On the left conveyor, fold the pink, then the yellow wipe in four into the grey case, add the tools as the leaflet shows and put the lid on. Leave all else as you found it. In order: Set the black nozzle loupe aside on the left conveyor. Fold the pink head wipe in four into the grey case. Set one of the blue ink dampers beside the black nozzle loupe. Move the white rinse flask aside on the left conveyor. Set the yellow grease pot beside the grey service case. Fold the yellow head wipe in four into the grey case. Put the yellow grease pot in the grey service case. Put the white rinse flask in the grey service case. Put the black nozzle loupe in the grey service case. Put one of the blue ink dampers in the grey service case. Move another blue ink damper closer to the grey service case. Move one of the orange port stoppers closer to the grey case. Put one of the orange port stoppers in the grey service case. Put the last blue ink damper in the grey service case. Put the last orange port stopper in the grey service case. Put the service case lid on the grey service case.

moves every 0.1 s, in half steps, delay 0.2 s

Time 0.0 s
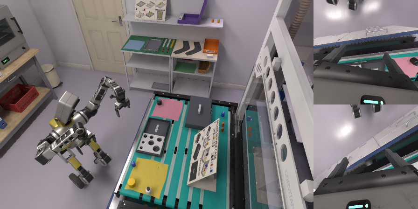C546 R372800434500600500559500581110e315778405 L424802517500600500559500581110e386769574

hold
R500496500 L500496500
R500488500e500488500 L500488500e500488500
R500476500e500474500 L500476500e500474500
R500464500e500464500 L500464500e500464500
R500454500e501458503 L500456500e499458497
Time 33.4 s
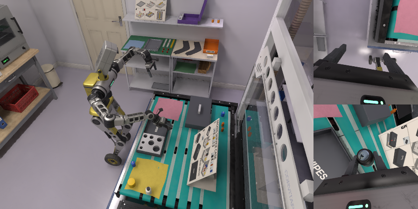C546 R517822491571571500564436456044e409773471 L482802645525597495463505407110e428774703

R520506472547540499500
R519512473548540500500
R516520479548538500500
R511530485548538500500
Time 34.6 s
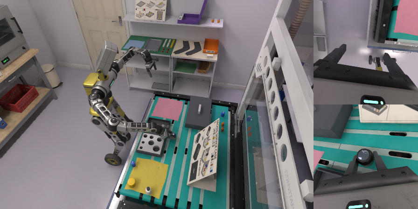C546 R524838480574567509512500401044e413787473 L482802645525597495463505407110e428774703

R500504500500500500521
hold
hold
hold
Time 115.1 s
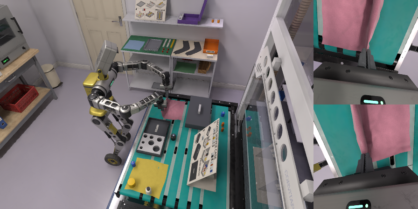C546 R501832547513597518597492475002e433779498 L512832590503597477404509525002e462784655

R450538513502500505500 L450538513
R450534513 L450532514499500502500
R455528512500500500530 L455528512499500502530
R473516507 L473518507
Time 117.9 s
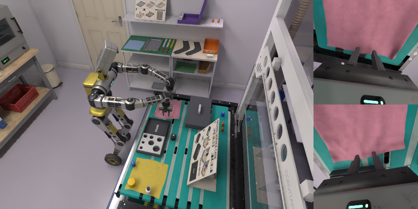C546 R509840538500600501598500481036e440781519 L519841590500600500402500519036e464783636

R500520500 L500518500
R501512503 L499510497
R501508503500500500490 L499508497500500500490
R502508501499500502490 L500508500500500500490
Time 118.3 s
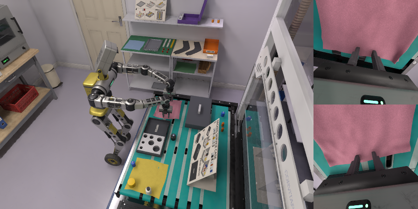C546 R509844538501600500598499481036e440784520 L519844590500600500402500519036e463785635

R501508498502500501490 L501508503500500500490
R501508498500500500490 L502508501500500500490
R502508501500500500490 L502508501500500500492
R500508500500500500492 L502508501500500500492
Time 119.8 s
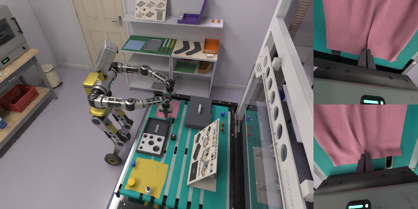C546 R509845538501600500598499481002e440784521 L519845590500600500402500519002e463785635

R500410500499504493500 L507410499498504495500
R497410501501504494500 L504408500498504495500
R498412499500504496500 L507412499498504495500
R498412499498504495500 L507414499498504495500
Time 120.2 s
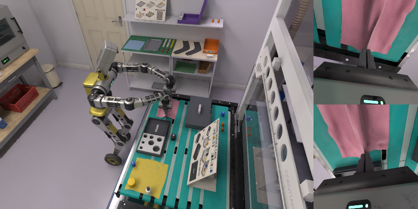C546 R509831538504600499598496479002e439778516 L520831590503600499402504522002e464780637

R498412499498504495500 L507412499500504496500
R498418499500504496500 L505418498500504496500
R500450500 L503450499500502496500
L502484501
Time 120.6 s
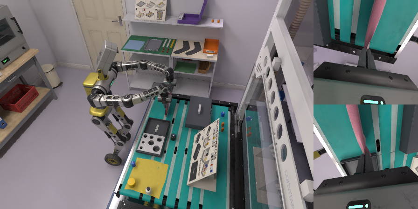C546 R509812538508600498597492476002e438768514 L522812590507600498403508524002e463770636

hold
R500502500
hold
hold
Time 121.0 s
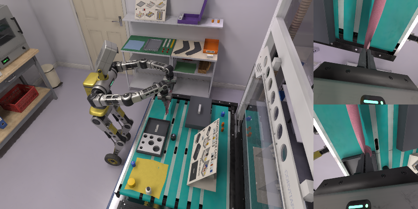C546 R509808538508600498597492476002e437764515 L522808590509600498404509525002e463767636

hold
L500500500
hold
hold
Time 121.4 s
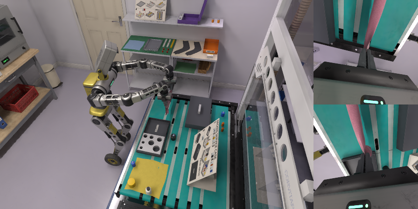C546 R509808538508600498597491476002e437764515 L522808590509600498404509525002e463767636

hold
hold
hold
hold
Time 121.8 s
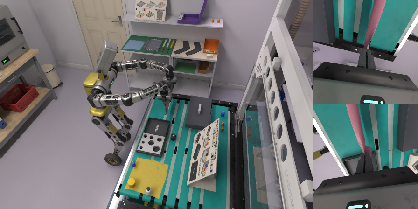C546 R509808538508600498597491476002e437765515 L522808590509600498404509525002e463767636

hold
hold
hold
hold
R496504500 L496504500
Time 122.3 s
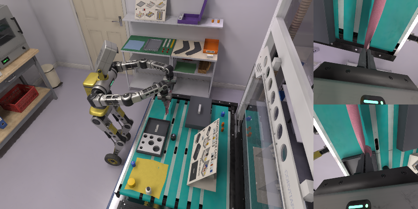C546 R509808538508600498597491476002e437765515 L522808590509600498404509525002e463767636

R475526506499502502500 L475526506501500503500
R452550513500502504500 L452552513502500505500
R440562517502500505500 L440564517501500507500
R438564516503500508500 L438564516501500507500
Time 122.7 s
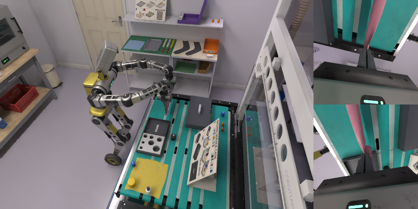C546 R507810539508600498597492475002e437765512 L520810590508600498404508525002e463768639

R439564514503500508500 L438564516501500507500
R440564517501500507500 L440564517501500507500
R440562517502500505500 L440562517501500507500
R440562517502500505500 L440562517
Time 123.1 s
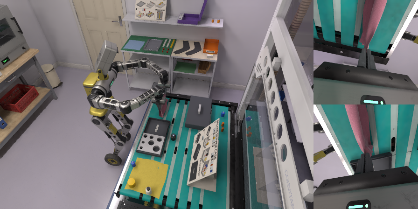C546 R494823542504600499597496475002e434772500 L507823593504600500403504525002e463776652

R443560514 L442560516
R448554514 L450554514499500502500
R457540511 L457540511
R465528508500500500523 L467528509499500502523
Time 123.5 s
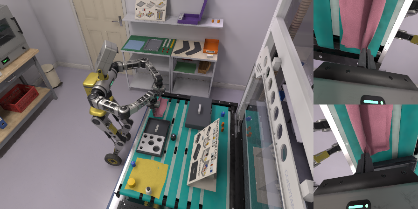C546 R481837546500600500597500475002e431778494 L494837597501600500403501525002e461782661

R480514504 L480516504
R493506501
R500502500 L500502500
hold
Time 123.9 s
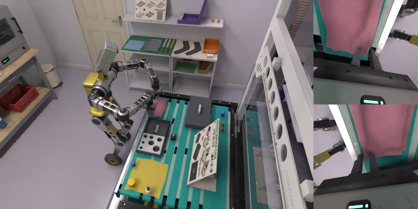C546 R474843547501600500597499475025e429781491 L487843599500600499403500525025e459786665

hold
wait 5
L500498500
hold
hold
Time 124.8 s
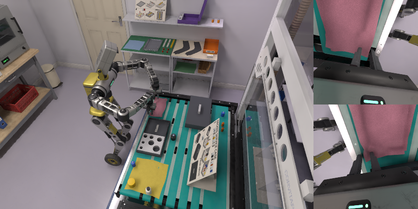C546 R474843547500600500597500475025e429781491 L487844599500600500403500525025e459786665

hold
R503464499500506500500e501476498 L500468500500490496500
R504430500499516497500 L503440499498478490511
R507428503499532493500 L504438495494464484500
R514450508500544491511 L503456493491456481500
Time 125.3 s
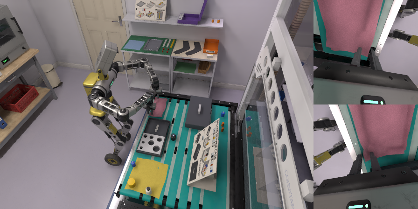C546 R474841547500600500596500474025e429780491 L487841599501600500403501522025e459784666

R526466514500548491500 L501466487489452480500e496478514
R536474518500550491500 L498470479485452480500e500482504
R541486521502550490500 L495478472482452481500
R545496522503550488500 L493486468482452481500
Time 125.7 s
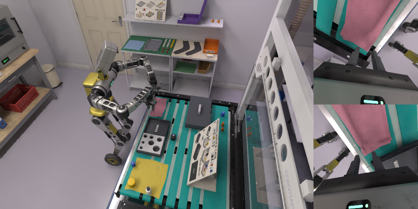C546 R477829549506600499585494447036e430773493 L488830597515599496401515492036e458779668

R545502522503550488500 L492494465481452483500
R544504524503550488500 L492498464477454483500
R544504524506550487500 L492502464475454482500
R545504522506548487500 L490504465475454482500
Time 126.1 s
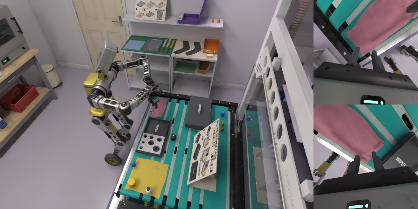C546 R486827554513599497559490420036e433772500 L486827591531595492414525456036e459779666

R545504522506548487500 L490504465473456483500
R544504524508548486500 L490502465470456484500
R544504524508550486500 L492502465469458486500
R545504522510550487500 L492502465467460485500
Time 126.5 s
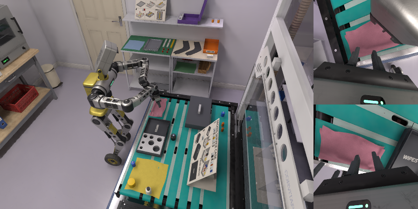C546 R496828559520598495525490404036e437773508 L484827583547588488437523426036e460782662

R545504522511548485500 L492502465465460486500
R540502523510544487500 L491502467466464487500
R526502514506526492500 L494500480479478493500
R508500506502510496500 L497500492493492497500
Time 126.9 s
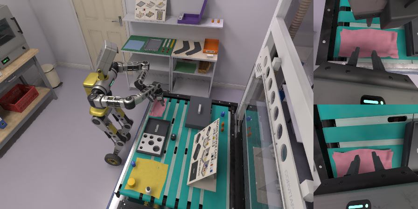C546 R506829564527596493487496401036e439775517 L483828575560578484465508407036e461788655

hold
hold
R501532498500498500500 L497532501500500500500
R502560501 L496562500500498500500
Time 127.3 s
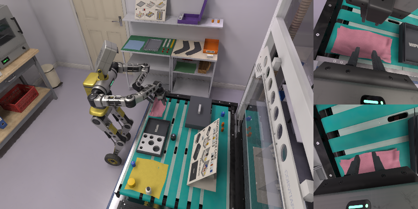C546 R509829566530595492475500403036e440775521 L482828572565574483475500403036e462791652

R500566500500498500500 L496564500
R500550500 L498550499500498500500e496518498
R498538499500498500500 L498538499
R500528500 L500528500
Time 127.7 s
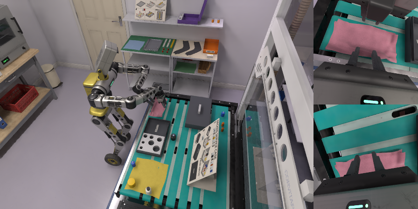C546 R509838566530595492476500403036e440780521 L481837573565574484476500403036e461796652

R502514501 L502518501
R504506500500500500490 L504506500500500500490
R502506501500500500490 L502504501502500501490
R497506501500500500490 L499504502501500503490
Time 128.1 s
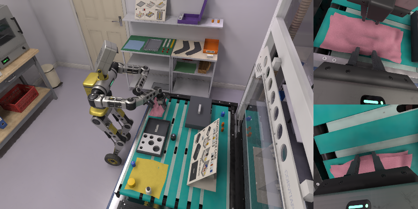C546 R509844566530595492476500403036e440783521 L481843572565574484477500403036e460798651

R498506499500498500490 L499504502499500502490
R501506498500500500490 L500504500500500500492
R500506500500500500492 L500504500500500500492
R498506499499500502494 L499504502501500503495
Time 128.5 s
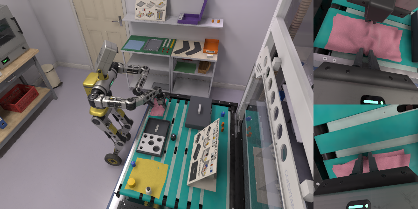C546 R509844566531595493477500403016e440783521 L481843572565574484477500403017e460798652

R500508500
R502506501 L502504501
R502506501502500501500
hold
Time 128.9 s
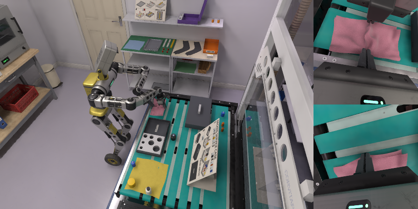C546 R509844566530595492477499403003e440783521 L481843572565574484477500403002e460798651

hold
hold
R500464500 L504466500
R497422501 L506426501
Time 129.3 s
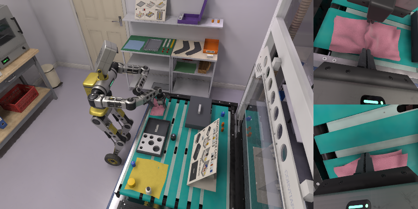C546 R509844566530595493477500403003e440783521 L481843572565574484477500403002e460798651

R497398501 L504402500
R497402501 L500402500
R500404500 L500404500
R498404499 L501404498e507446490
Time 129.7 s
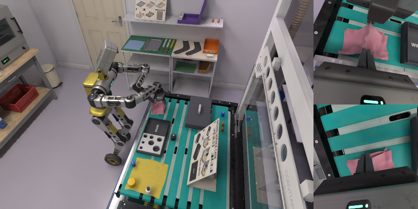C546 R508828566530595493477500403003e440776520 L482828572565574485477500403002e462792651

R499404493 L500406491e507442485
R501410478e497472501 L501410478e504442471
R500432452e487464475 L500432452e503436451
R499456425 L500454428e500448428
